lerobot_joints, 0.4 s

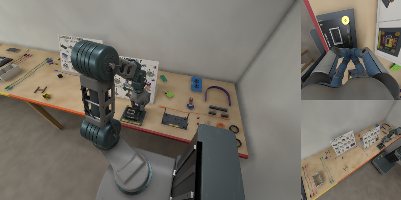R joints 30 69 12 130 0 37 44, 156 -374 78, 0 0 -100, -80 -60 0, 3, tips 0 -11 159, 11 0 159, 0 11 159, -11 0 159. Torso joints 584. Base. Head -74 50. Camera -39 89 751, 17 -61 -77, -96 -27 0
{"j1.pos": 30.1, "j2.pos": 69.2, "j3.pos": 12.2, "j4.pos": 130.2, "j5.pos": 0.0, "j6.pos": 37.5, "j7.pos": 44.0, "grip.pos": 2, "thumb_x.pos": 0.0, "thumb_y.pos": -10.7, "thumb_z.pos": 158.6, "index_x.pos": 10.5, "index_y.pos": 0.0, "index_z.pos": 159.2, "middle_x.pos": 0.0, "middle_y.pos": 11.1, "middle_z.pos": 158.6, "ring_x.pos": -10.6, "ring_y.pos": 0.0, "ring_z.pos": 159.0, "t1.pos": 583.6, "forward.pos": 0.0, "left.pos": 0.0, "turn_left.pos": 0.0, "pan.pos": -74.4, "tilt.pos": 50.3}

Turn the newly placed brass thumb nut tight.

{"j1.pos": 34.4, "j2.pos": 63.9, "j3.pos": 10.6, "j4.pos": 132.5, "j5.pos": 0.2, "j6.pos": 37.2, "j7.pos": -11.6, "grip.pos": 0, "thumb_x.pos": 0.0, "thumb_y.pos": -5.1, "thumb_z.pos": 155.9, "index_x.pos": 1.8, "index_y.pos": 0.0, "index_z.pos": 154.8, "middle_x.pos": 0.0, "middle_y.pos": 3.3, "middle_z.pos": 155.0, "ring_x.pos": -2.8, "ring_y.pos": 0.0, "ring_z.pos": 155.1, "t1.pos": 583.6, "forward.pos": 0.2, "left.pos": 0.0, "turn_left.pos": 0.0, "pan.pos": -74.4, "tilt.pos": 50.3}
